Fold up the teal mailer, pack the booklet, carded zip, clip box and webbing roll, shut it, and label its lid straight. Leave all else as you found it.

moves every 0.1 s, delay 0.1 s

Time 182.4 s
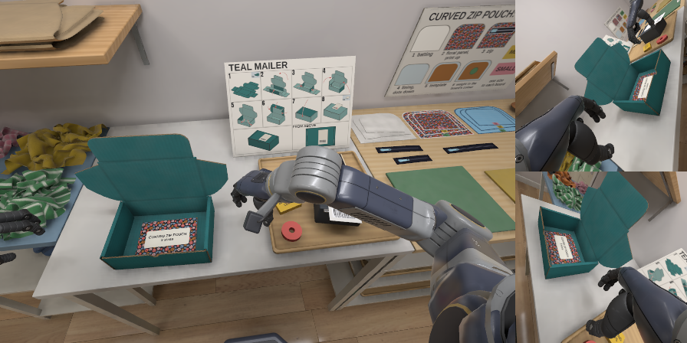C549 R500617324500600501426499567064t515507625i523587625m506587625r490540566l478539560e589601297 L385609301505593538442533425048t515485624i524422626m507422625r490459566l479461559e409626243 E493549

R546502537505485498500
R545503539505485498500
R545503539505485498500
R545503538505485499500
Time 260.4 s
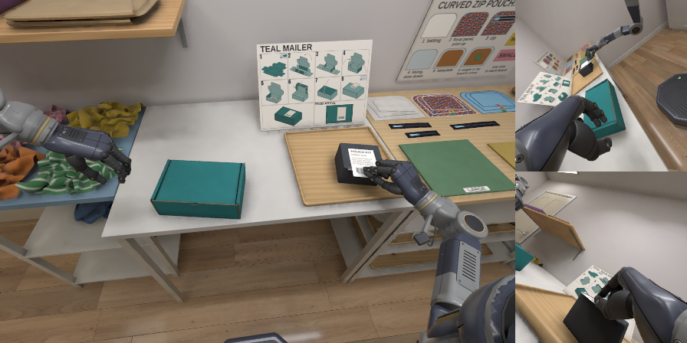C548 R578626358446549569470413539000t519550621i516559627m507543574r490540566l479539559e577630251 L416604338507600501401507485028t515475624i523432626m506432626r490460566l479461560e383589269 E493549

Rt498506497i504477492l501500497
Rt498505497i504478492m500500497r500500497
Rt497500499i503483494m500500497r500500497l501501498
Rt496491502i501493498m500500497r500500497l501500498
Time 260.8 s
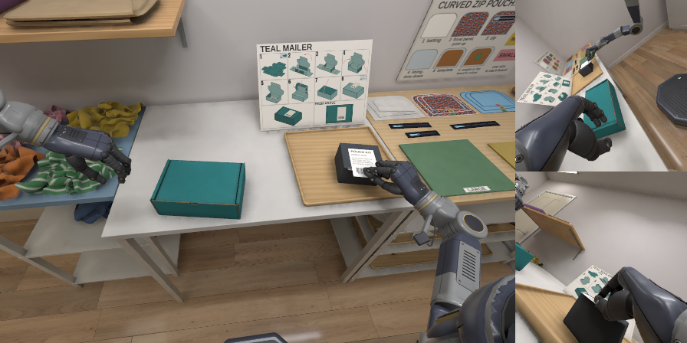C549 R578626358446549569470413539000t520550620i516557627m507543571r490540563l479539557e576630251 L416604338507600501401507485028t515475624i523432626m506432626r490460566l479461560e383589269 E493549

Rm500500497r500500497l500500498
Rt496491502m500500497r500501498l500501498
R500501501t497497500i502487496l500501499
R501497502t498503497i503481493m500501498l500501499
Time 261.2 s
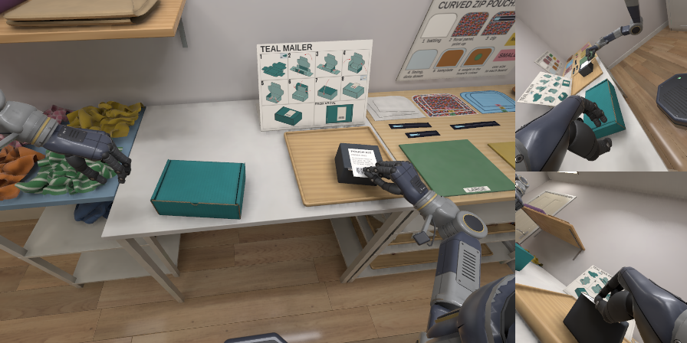C549 R578626358446549569470413539000t519549619i516557627m507544567r490540560l479540554e577630251 L416604338507600501401507485028t515475624i523432626m506432626r490460566l479461560e383589269 E493549

R501493502t498501499i503486496m500500497r500501498l500501498
R501490502t497494502i501498500m500500497r500501497
R500488501t497495501i500499500m500500499r499501499l500500499
R500487501t497496500m500500502r499501501l500499501
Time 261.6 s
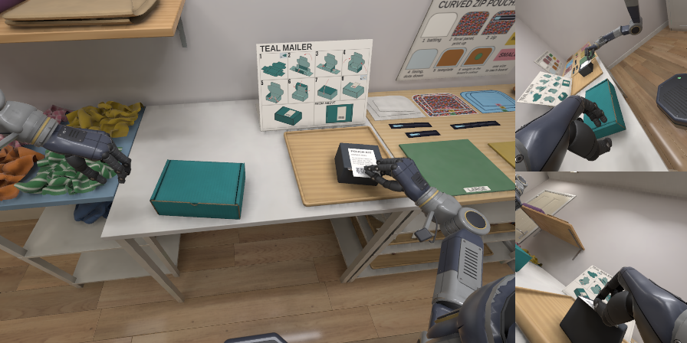C549 R578624359447550568470413540000t519543620i517553626m507544564r490541557l479541552e577630251 L416604337507600501401507485028t515475624i523432626m506432626r490460566l479461560e383589269 E493549

R501486502t497491501i499503501m500500511r500499509l500498508
R501483504t499492501
R501481505i500501500r500499506
R501481505t500497501
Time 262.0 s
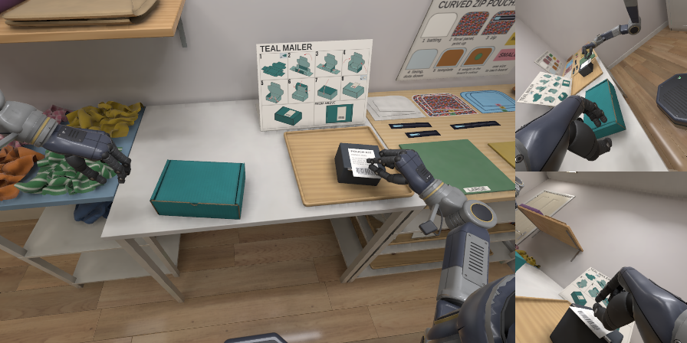C549 R578617360447550568469413540000t516535622i516554626m507543573r490541564l478539558e580629252 L416604337507600501401507485028t515475624i523432626m506432626r490460566l479461560e383589269 E493549

R500477505i500499500e513493504
R500472503t500500501
R501469502i501497499m500500499
R500468502t500507498i502489496m500500497r500500498l501500498
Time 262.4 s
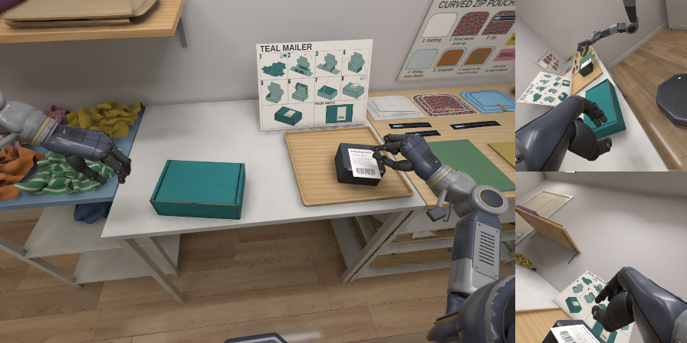C549 R578607363447550568469413540001t516532623i517552626m507544574r490540566l478539560e585626253 L416604337507600501401507485028t515475624i523432626m506432626r490460566l479461560e383589269 E493549

R500477501t501513496i503483493r500500497
R500490500t501513496m500500497r500500497l501500497
Rt500507498i501493497m500500497r500500497
Rt500498501i500503501m500500497r500500497l501500498
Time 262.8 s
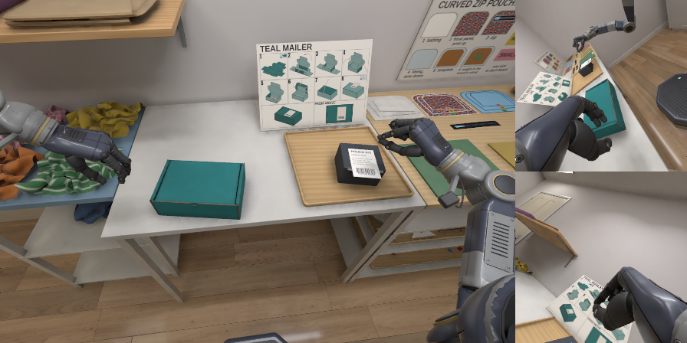C549 R578598364447550568469413540000t516535622i518545623m507544571r490540563l479539557e588624255 L416604337507600501401507485028t515475624i523432626m506432626r490460566l479461560e383589269 E493549

Rt500499501m500500497l500500498
R500508493t500498500i500504501m500500499
R499521486t500495500i498511502m500500502r500500502l500500502
R498529481t500492501i498520502m500500505l500500503e482511485
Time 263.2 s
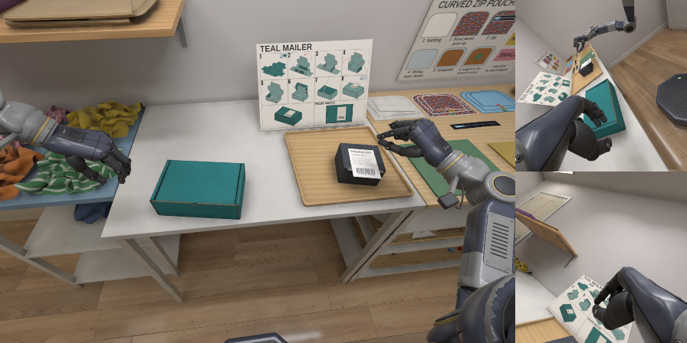C549 R578599363447550568469413540000t515533623i518548624m507544568r490540561l479539555e587624255 L416604337507600501401507485028t515475624i523432626m506432626r490460566l479461560e383589269 E493549

R498531480t500492502i498519501m500500506l500500503
R498530483t500495501i499511499m500499503r500500502
R498530488i499504499m499500502r500500502l500500502
R499529492r500500502
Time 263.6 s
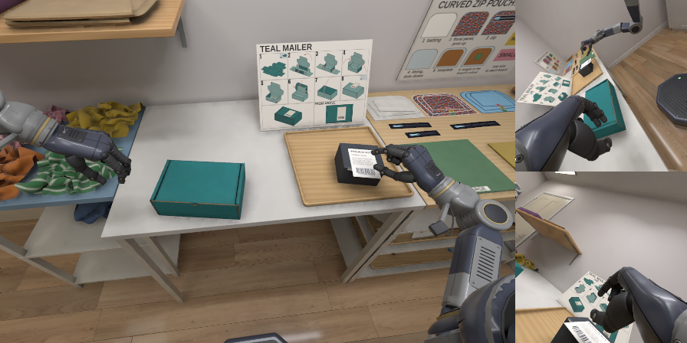C549 R577612355447549569470413539016t515525624i515568626m507544574r490540563l478539558e577630249 L416604337507600501401507485028t515475624i523432626m506432626r490460566l479461560e383589269 E493549

R500528495r500500502
R501524499
R501518503
R501511506t500501500
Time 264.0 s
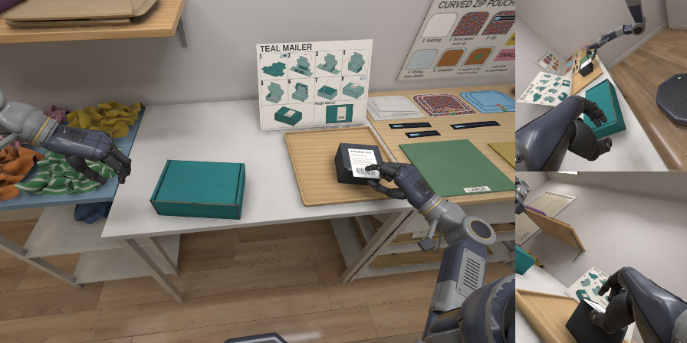C549 R577625353447550568470413539017t515524624i515569625m506544574r490540566l478539559e572631248 L416604337507600501401507485028t515475624i523432626m506432626r490460566l479461560e383589269 E493549

R501504510
R502500511e513495506
R502499511
R501499508
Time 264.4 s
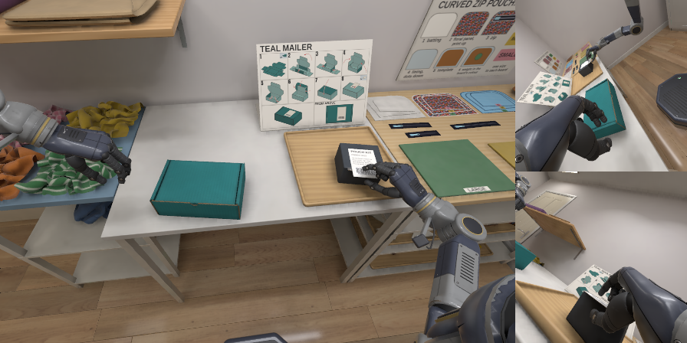C549 R577628357446550568469413539016t515525624i515569625m506544574r490540566l478539559e576630250 L416604337507600501401507485028t515475624i523432626m506432626r490460566l479461560e383589269 E493549

hold
hold
hold
hold
Rt500504500i500496500
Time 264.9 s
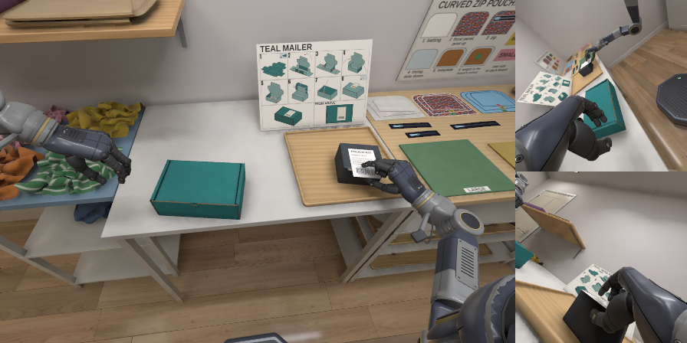C549 R578628360447550568469413539016t515525624i515569625m506544574r490540566l478539559e578629251 L416604337507600501401507485028t515475624i523432626m506432626r490460566l479461560e383589269 E493549

hold
Rt500504500i500496500
Rt500503500i500496500
Rt500503500i500496500
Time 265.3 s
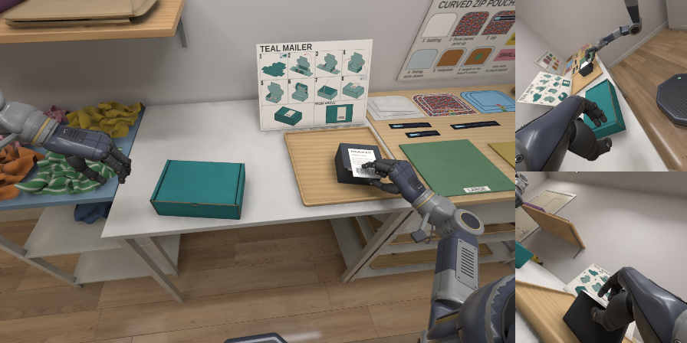C549 R578628360447550568469413539010t515529624i515565625m506544574r490540566l478539559e578629251 L416604337507600501401507485028t515475624i523432626m506432626r490460566l479461560e383589269 E493549

Rt499503500i500496500
Rt499503500i500495500
Rt499503500i500495500
Rt500504500i500495500
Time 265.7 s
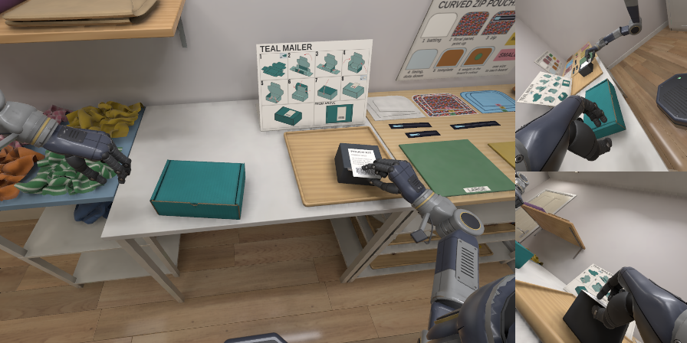C549 R578628360447550568470413539004t515533624i516559626m506544574r490540566l478539559e578629251 L416604337507600501401507485028t515475624i523432626m506432626r490460566l479461560e383589269 E493549

Ri500495500
Rt500504500i500499500
Rt500504500
Rt500504500
